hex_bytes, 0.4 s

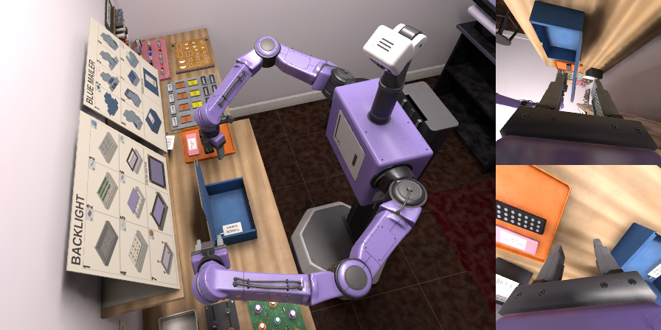R -193 1074 825, 0 100 -1, 75 0 -66, 53. L -166 933 382, -17 64 75, -97 0 -22, 50. Base. Camera 1184, -5 82 57, 100 6 0

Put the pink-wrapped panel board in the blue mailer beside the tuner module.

8D537E8C98047EC19B6F680080080080080080078B800800800
